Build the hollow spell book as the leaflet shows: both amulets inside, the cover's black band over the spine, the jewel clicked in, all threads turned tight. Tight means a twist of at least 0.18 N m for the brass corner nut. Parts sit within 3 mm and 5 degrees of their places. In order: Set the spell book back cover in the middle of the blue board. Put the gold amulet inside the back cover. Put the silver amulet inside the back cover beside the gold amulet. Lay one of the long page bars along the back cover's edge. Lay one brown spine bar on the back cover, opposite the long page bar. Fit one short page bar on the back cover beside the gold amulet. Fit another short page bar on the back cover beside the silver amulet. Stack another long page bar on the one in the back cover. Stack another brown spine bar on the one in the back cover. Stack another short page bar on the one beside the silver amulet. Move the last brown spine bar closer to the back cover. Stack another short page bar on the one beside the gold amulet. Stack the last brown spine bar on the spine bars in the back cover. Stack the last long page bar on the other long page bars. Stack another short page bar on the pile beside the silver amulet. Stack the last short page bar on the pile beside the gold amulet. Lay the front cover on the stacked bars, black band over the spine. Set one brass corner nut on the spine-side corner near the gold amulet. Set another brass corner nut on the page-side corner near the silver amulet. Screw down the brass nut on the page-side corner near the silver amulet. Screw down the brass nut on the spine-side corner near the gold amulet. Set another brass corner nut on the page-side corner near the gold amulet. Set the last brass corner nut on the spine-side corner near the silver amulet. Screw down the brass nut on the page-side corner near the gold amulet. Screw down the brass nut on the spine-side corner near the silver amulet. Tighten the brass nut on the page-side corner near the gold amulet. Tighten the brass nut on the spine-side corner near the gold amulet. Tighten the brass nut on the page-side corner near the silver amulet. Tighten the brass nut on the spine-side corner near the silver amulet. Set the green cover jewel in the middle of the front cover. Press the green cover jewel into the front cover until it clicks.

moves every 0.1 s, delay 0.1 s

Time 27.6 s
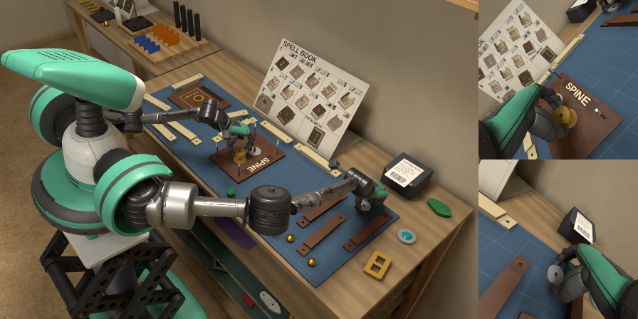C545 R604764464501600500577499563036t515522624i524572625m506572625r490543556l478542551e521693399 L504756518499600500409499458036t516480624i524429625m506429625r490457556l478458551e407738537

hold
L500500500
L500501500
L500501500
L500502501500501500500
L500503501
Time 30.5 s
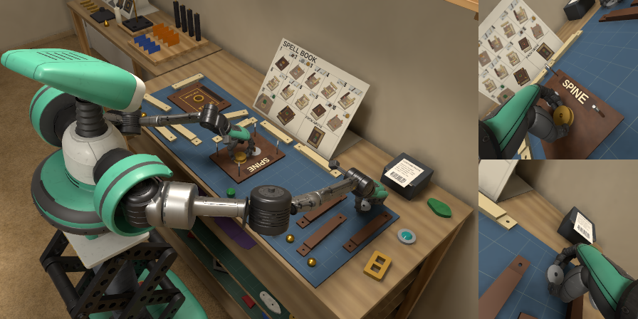C545 R604765464501600500577499563036t515522624i524572625m506572625r490543556l478542551e521693399 L505762519499600500409499459037t516480624i524428626m507428625r490457556l478458551e406739536

L499502500t500501500i500498500m500498500
Lt500502500i500497500m500497500
L500500500t500504500i500494500m500495500r500501501l500501501
Rt501510498i499495499m500493497 Lt500503500i500496500r500500503l501503503
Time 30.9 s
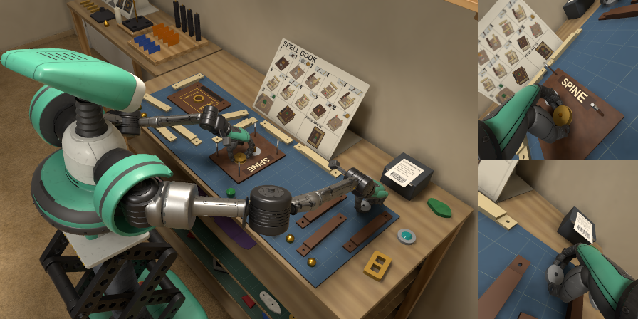C545 R604764464501600500577499563036t515522624i524572625m506572625r490543556l478542551e521693399 L504763519499600500409499459041t516482625i524426626m507426625r490457556l478458551e405740536

Lr500501504l500501504
Lt499500500r500502507l500501503
Ll500501505
Lr500501505l501501504
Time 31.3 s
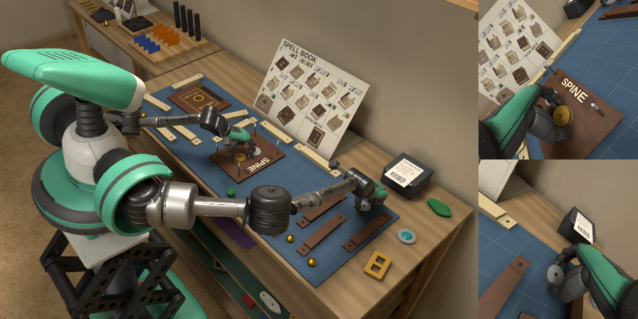C545 R604765464501600500577499563036t516521624i524572625m506571624r490543556l478542551e521693399 L504763519499600500409499459048t516485625i524422626m507422625r490459561l478460554e405740536

Lr500500502l501500504
L500499499r500500502l501500502
Lr500500501
hold
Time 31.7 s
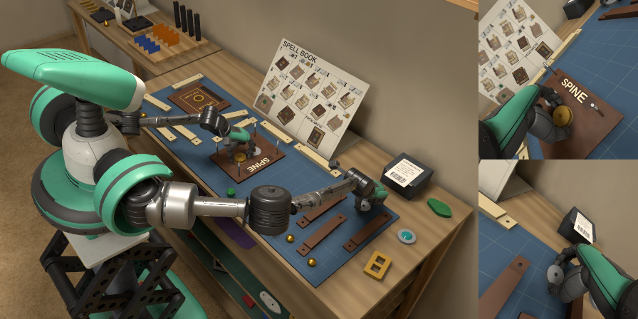C545 R604765464501600500577499563036t516521624i524572625m506571624r490543556l478542551e521693399 L505763519499600500409499459048t515485625i524422626m507422625r490460566l479461559e405740536

hold
R500492500 L500492500
R500483500 L500482500t500497500i499503500m500503500
R499467500 L499467500t500494500i499506500m500505500
R497456501 L497456501499499500500i500505500
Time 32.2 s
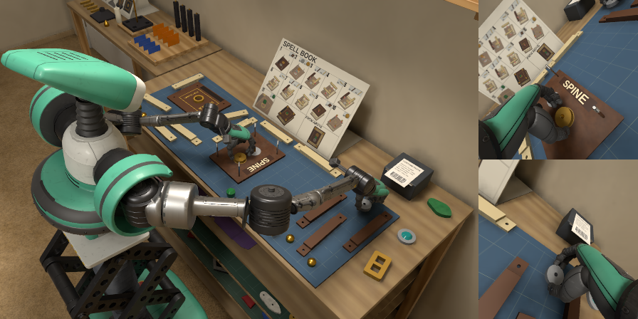C545 R604761464501600500577499563036t516521624i524572625m506571624r490543556l478542551e521691398 L505760519499600500409499459047t515484625i524423626m507423625r490460566l479461559e406739536

R488452507 L487453509499497500500i500502500m500501500
R476459517e497475490 L475459518500495500500t500492498i500504499m500504499r500500498l500499498
R464475527 L461476527500493500500t500499500i500501500m500501500r501500500l500500501e474494519
R455490534 L452491534500492500500t500501500r500500501l500500501
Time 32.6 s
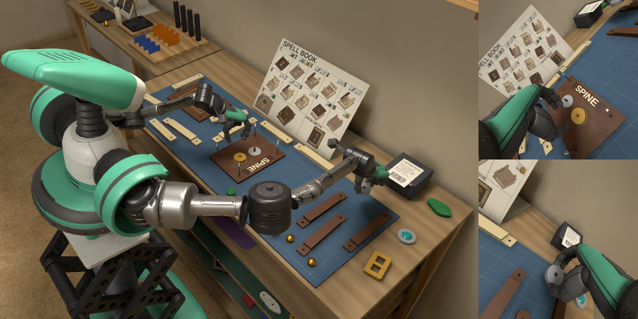C545 R599743467501600501577499563036t516521624i524572625m506571624r490543556l478542551e520682393 L499741522500600499411499455035t515478624i524428625m507427625r490460566l479461559e408734540

R451498537 L449499537500491500500r500500501
R451499537500500501500 L449501536500491500500i500499500
R451500536e499489512 L448501535500491501500
R451500536t500511498m500495499e499487517 L448501536500490501500
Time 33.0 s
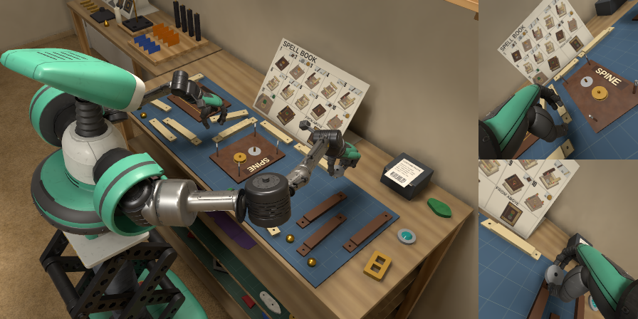C545 R579740483501600500577499563036t516521624i524572625m506571624r490543556l478542551e519677394 L479739537501600499417500444036t515478624i524428626m507428625r490460566l479461560e388734547

R451499536 L448501537500490501500
R451500536 L450503536500491501500
R451499537 L457515530500492500500
R452500536e497492529 L467530522500494500500
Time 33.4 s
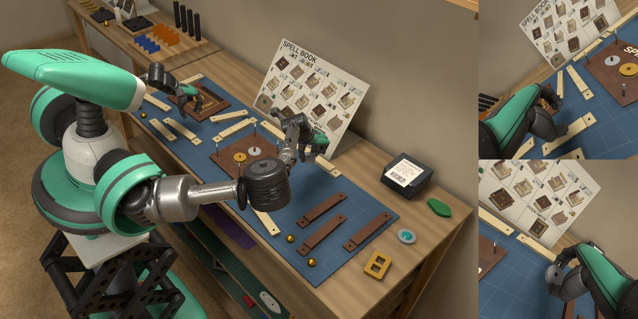C545 R558740498501600500577499563036t515521624i524572625m506572625r490543556l478542551e519672402 L457740552501600499425500433036t515479624i524428625m507428625r490460566l479461560e363730550

R452500536e495491534 L482537512501497501500
R452500536e493491534 L494535505
R452500536e491493537 L500526501
R453502535 L500517500
